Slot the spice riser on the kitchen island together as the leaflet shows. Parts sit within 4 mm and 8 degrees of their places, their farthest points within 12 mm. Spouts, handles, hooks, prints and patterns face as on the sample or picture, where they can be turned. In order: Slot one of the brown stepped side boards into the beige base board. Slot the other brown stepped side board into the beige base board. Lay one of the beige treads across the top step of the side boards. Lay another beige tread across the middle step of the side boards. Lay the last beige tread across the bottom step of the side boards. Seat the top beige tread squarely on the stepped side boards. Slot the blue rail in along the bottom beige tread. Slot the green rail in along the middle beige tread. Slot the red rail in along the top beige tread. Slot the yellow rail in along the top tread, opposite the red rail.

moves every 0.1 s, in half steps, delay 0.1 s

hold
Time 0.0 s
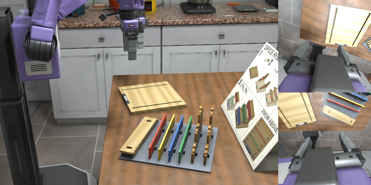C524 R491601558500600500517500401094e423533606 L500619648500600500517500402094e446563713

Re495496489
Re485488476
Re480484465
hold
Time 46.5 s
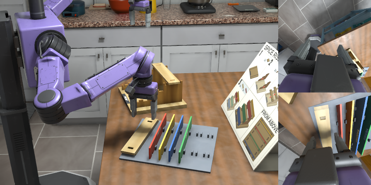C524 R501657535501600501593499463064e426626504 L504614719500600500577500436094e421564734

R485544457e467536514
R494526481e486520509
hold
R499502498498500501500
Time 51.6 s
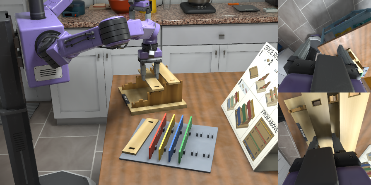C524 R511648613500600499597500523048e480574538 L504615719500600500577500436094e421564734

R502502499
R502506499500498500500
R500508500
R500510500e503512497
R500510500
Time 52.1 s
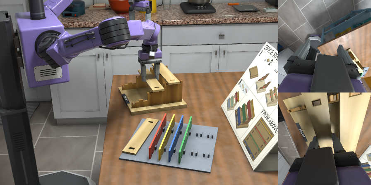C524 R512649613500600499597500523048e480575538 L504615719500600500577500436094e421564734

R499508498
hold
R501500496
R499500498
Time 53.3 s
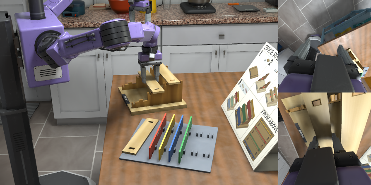C524 R512652613500600499597500524049e481576538 L504614719500600500577500436094e421564734

R500528500
R500526500
hold
R500526500
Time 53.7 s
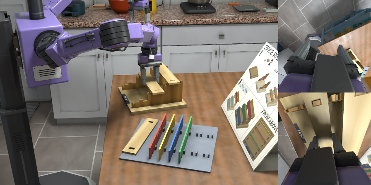C524 R512652613501600499597499524049e481576538 L503614719500600500577500436094e421564734

hold
hold
R500512500
R499502498
R499500498
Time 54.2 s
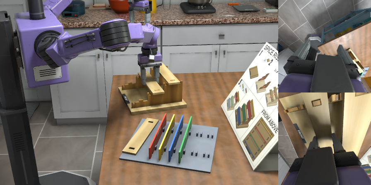C524 R512653613501600500597499524048e481576538 L504615719500600500577500436094e421564734

hold
hold
R500500500501500502510
R500500500501500502506
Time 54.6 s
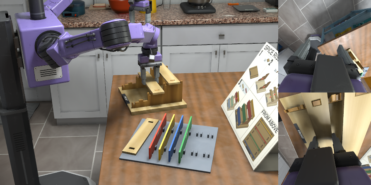C524 R512653613501600499597500524059e481576538 L504614719500600500577500436094e421564734

hold
hold
R500496500
R499478498
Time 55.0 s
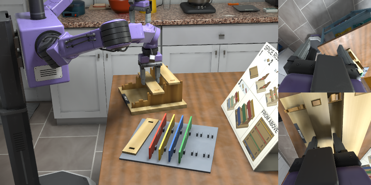C524 R512652613500600500597500524054e481576538 L504614719500600500577500436094e421564734

R498458494
R496444474
R491444449500502500500e468500449
R487462416500506500500e454520424
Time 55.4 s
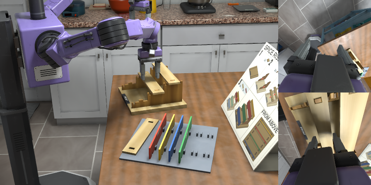C524 R511644609500600500597500523054e477574533 L504615720500600500577500436094e421564734

R484486394500514500511e441536411
R483508384498522501500e434554407
R483520384498528501500e432572414
R483530384498530501500
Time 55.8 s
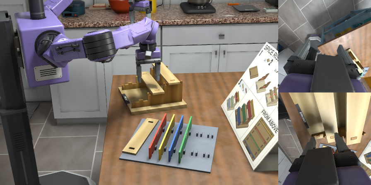C524 R508643589501600500599499512065e465583517 L504614719500600500577500436094e421564734

R482536386500532500500
R482538386498532501500
R482538386498532501500
R484540386498532501500
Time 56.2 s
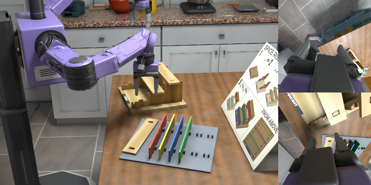C524 R505649568500600501600500492065e450603505 L504614719500600500577500436094e421564734

R484540386498532501500
R484542386498534501500
R484542386498532501500
R483542390498528501500
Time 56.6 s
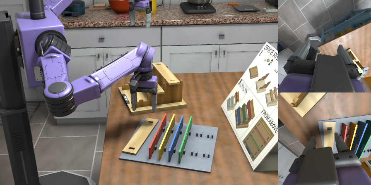C524 R503656548501600501596500472065e433620503 L504615719500600500577500436094e421564734

R484542400498522501500
R487538422498514501500
R492532446
R496520472e483520507
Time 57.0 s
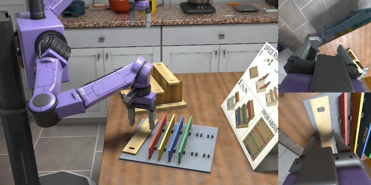C524 R500663533501600501593500463065e423627505 L504614719500600500577500436094e421564734

R498510488498502501500
hold
hold
hold
R501510502
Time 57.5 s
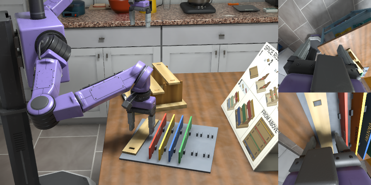C524 R500665532500600500592500462065e422629505 L504615719500600500577500436094e421564734

R501522502498500501500
R501528502
R500524500
R500514500
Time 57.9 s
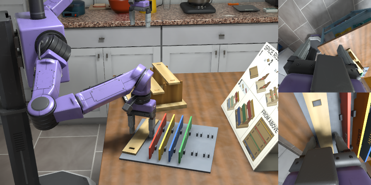C524 R500669532500600499592500462065e422630506 L504615719500600500577500436094e421564734

hold
hold
R500500500500498500460
R500500500500498500460
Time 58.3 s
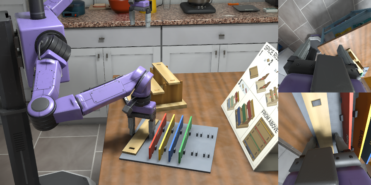C524 R500670532500600499593500462057e422630506 L504615719500600500577500436094e421564734

R500500500500500500460
R500500500500500500490
R500498500500500500490
R500490500500500500490
R500480500
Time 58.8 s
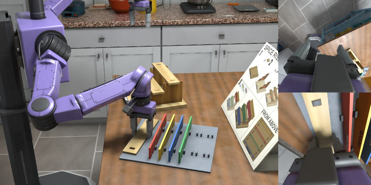C524 R500669532500600500593500462048e422630506 L504615719500600500577500436094e421564734

R498474501e503492497
R498474501e503494497
R500482500
R500490500
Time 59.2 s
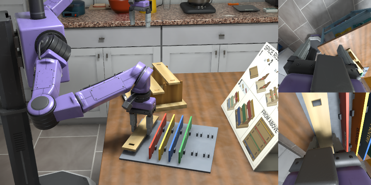C524 R500665532500600499593500462048e423629505 L504615719500600500577500436094e421564734

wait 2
R500500500
R501496502
R500478506
R498454515
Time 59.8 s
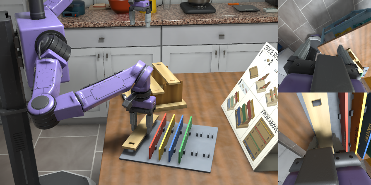C524 R500664532500600500593500462048e423628505 L504614719500600500577500436094e421564734

R495432539500498500500
R495420566500494500500
R493424592500482500500
R493434609500472500500
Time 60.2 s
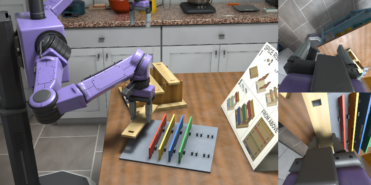C524 R499652540501600499593499464048e429618502 L504614719500600500577500436094e421564734

R492448617501464502500
R491456622502462501500
R492462624502460501500
R490466626502460499500
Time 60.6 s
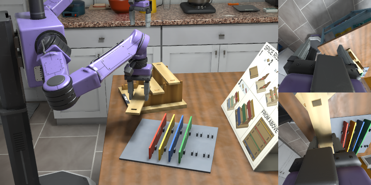C524 R498642561500600499599500486048e444606503 L504615719500600500577500436094e421564734

R490472626502460499500
R491476626502462499500
R493488628502464499500
R493504628502468499500
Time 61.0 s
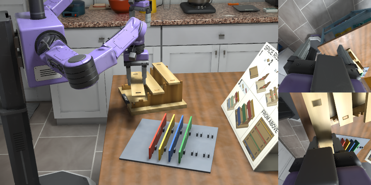C524 R496637584500600499599500510048e461590512 L504615719500600500577500436094e421564734

R494532619502478499500
R494558604502488499500
R496578575
R497584545
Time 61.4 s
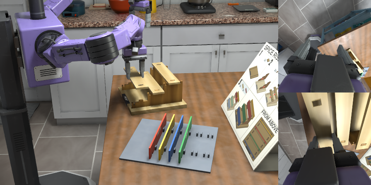C524 R495644605500600498597500523048e474581526 L504615719500600500577500436094e421564734

R500572519
R502552506
R502528501
hold
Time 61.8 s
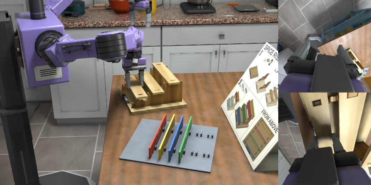C524 R495656609500600499597500523048e477583529 L504614719500600500577500436094e421564734

hold
hold
hold
R500504500
R500506500
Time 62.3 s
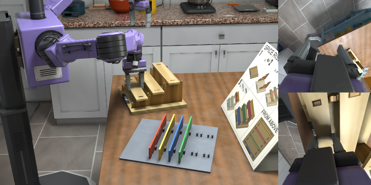C524 R495657609501600500597500523048e478584529 L504615719500600500577500436094e421564734

R501510502501498502500
R502510501
R500510500
R499508498
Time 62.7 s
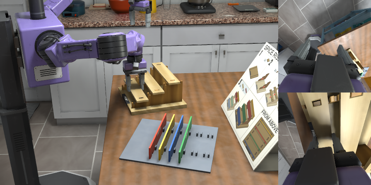C524 R495659609500600500597500524048e478584530 L504615719500600500577500436094e421564734

R499504498
R501500496502502499500
R501500498
R500500500
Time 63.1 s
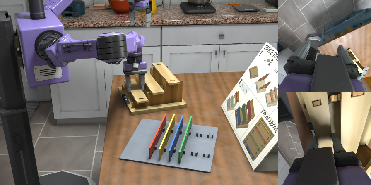C524 R495659609500600500597500523048e478584529 L504615720500600500577500436094e421564734

R499502502500500500500
R499502504
R499502502
R500504500
R500512500
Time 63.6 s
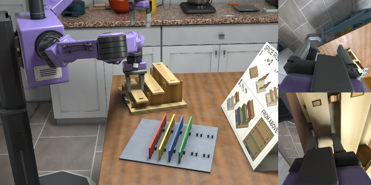C524 R495659609500600500597500524048e478584530 L504614719500600500577500436094e421564734

R499520498
R500526500
R500526500
R500526500
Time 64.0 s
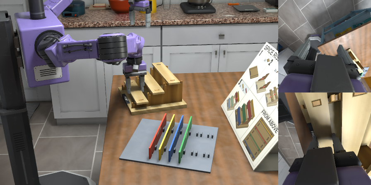C524 R495661609500600500597500523048e478585530 L503614719500600500577500436094e421564734

hold
hold
hold
hold
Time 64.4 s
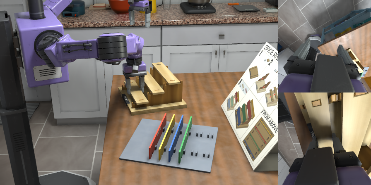C524 R495662610501600500597499523048e478585530 L503614719500600500577500436094e421564734

R499524498
R499526498
hold
hold
hold
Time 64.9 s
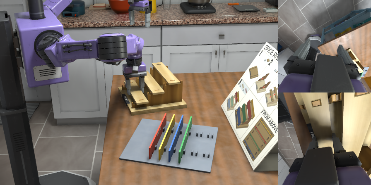C524 R495662610501600500597499523048e479585530 L503614719500600500577500436094e421564734

R499520498
R499508498
R499498498e499504498
R499494498e499504498
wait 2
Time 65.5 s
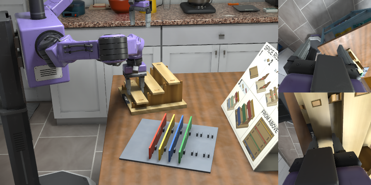C524 R495662610500600500597500524048e479586530 L504615719500600500577500436094e421564734

R500496500
hold
R500498500502500499510
R500498500502500499506
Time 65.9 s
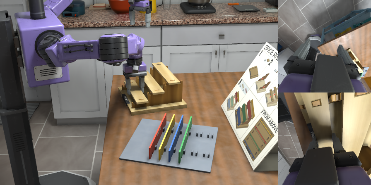C524 R495662610500600499597500523048e479586530 L504614719500600500577500436094e421564734

hold
hold
R500496500
R500480500
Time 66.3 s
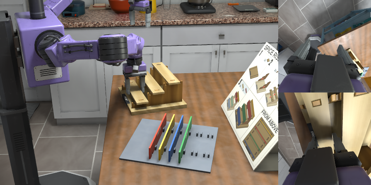C524 R495662609500600500597500523054e478586530 L504614719500600500577500436094e421564734

R500456500
R502428501
R506408506500500500460
R521400521500500500460e499460517
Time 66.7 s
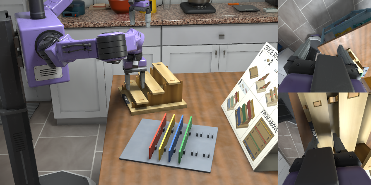C524 R495652610500600500597500523054e477581529 L504614719500600500577500436094e421564734

R538406534500500500460e509458537
R558428553e524462559
R574452565e534470575
R583480573e540484588
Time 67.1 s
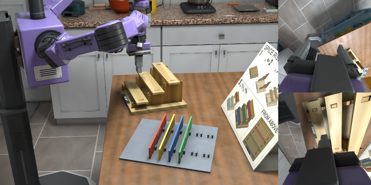C524 R503637617500600500597500523000e480574538 L504614719500600500577500436094e421564734

R585500574e540498590
R580514570
R569518561
R551518545
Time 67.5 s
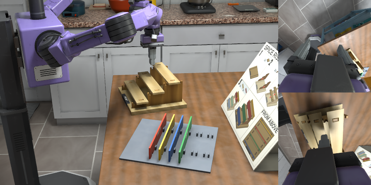C524 R518636630500600500597500523000e486574554 L504615719500600500577500436094e421564734

R536514529
R519510515
R508506506
R502510501
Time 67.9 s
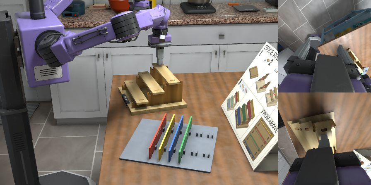C524 R524638635500600500597500523000e488575560 L504615719500600500577500436094e421564734

R500518500
R499524498
R499526498
R500526500
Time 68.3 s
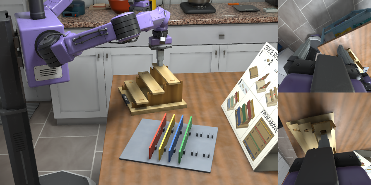C524 R524641635500600500597500523000e489576559 L504615719500600500577500436094e421564734

R501526498e506518500
R501528498
hold
hold
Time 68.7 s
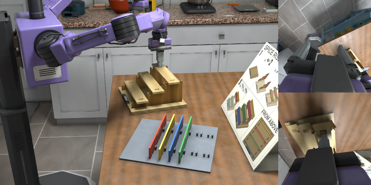C524 R524642635501600500597498523000e489577560 L503614719500600500577500436094e421564734

R501524498
R501502498
R501480498
R501474498
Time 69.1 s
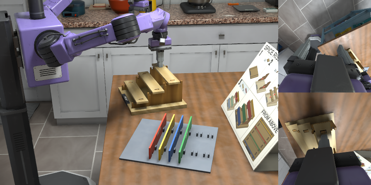C524 R524641635500600500597500523000e489577560 L504615719500600500577500436094e421564734

hold
hold
hold
hold
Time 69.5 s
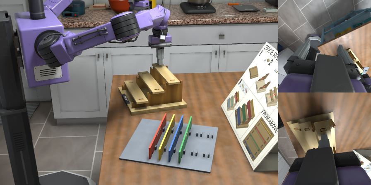C524 R524638635501600500597499523000e488575559 L504614719500600500577500436094e421564734

hold
hold
R499486484500500500521
R501476462500502500500
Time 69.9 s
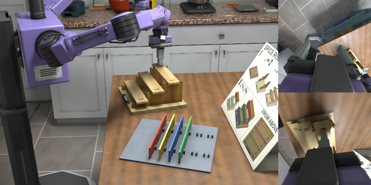C524 R524638634500600500597500523000e488575559 L504615719500600500577500436094e421564734

R504476430500504500500
R504486403500508500500e477506417
R506496383500512500500e471518404
R506502377500516500500
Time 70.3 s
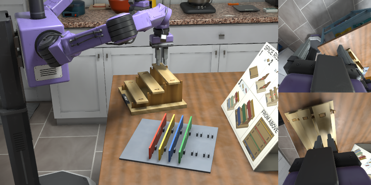C524 R525635616501600501598499518021e484575545 L504615719500600500577500436094e421564734

R506508377498518501500
R504510377498520501500
R504512377498520501500
R506514377498520501500e449538422
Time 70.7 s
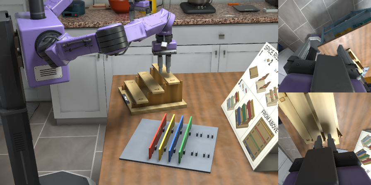C524 R526636596501600500600499507021e475579528 L504615719500600500577500436094e421564734

R506514377498520501500e449544430
R508514374498520501500
R506514375500520500500
R506514377500520500500
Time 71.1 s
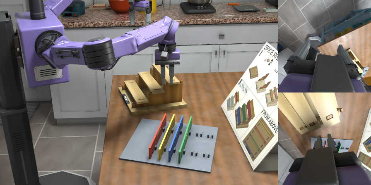C524 R527639573501600501600499495021e466588516 L504615719500600500577500436094e421564734

R506514377498522501500
R506514377498520501500
R506516375498520501500
R508518374498520501500
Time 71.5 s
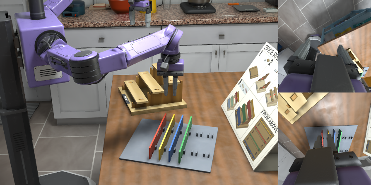C524 R528641551501600501598499482021e456596508 L504615719500600500577500436094e421564734

R508522376498520501500
R507528379498518501500
R505540388498512501500
R505548400498508501500
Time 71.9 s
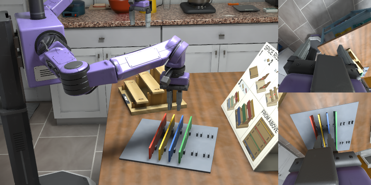C524 R530646529501600501596500471021e450602505 L504615719500600500577500436094e421564734

R504550430
R502544460
R502526485
R501512496
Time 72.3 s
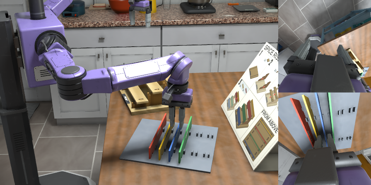C524 R530655520500600500595500470021e448604504 L504615719500600500577500436094e421564734

hold
hold
hold
R498518501
R498536501500498500500
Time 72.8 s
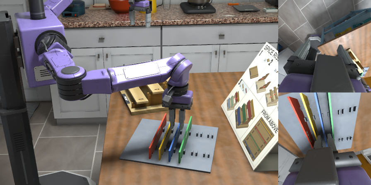C524 R530656520500600500595500470021e447604504 L504614719500600500577500436094e421564734

R498542501
R500536500
R500520500
R500508500
